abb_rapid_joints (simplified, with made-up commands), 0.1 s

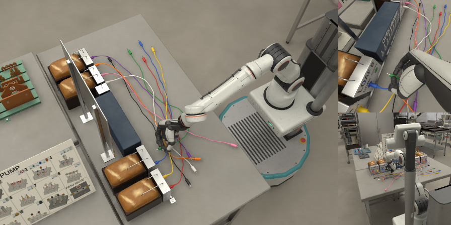R joints -2 29 81 -35 57 102, 805 -4 50, 47 38 -79, 0 -90 -43, 0, tips 26 51 155, 26 78 157, 9 64 89, -15 61 79, -32 60 72. Torso joints 351. Base. Camera 1184 589 1583, -29 -42 -86, -86 51 4
MoveAbsJ [-2.1,28.9,81.2,-34.7,57.4,101.7], v10, fine, tool0;
g_MoveTo 0.0;
Set_thumb [26.4,51.5,154.5];
Set_index [26.1,77.9,156.5];
Set_middle [9.4,64.1,88.6];
Set_ring [-14.8,61.2,78.8];
Set_little [-31.5,60.1,71.7];
Set_torso [350.6];
Set_base [0.0,0.0,0.0];

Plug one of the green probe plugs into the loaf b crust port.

MoveAbsJ [-1.2,36.5,67.8,-34.2,69.2,89.6], v600, fine, tool0;
Set_thumb [28.4,62.0,150.0];
Set_index [27.6,69.9,153.1];
Set_middle [9.5,63.7,88.9];
Set_ring [-14.7,61.3,78.8];
Set_little [-30.6,59.5,72.1];
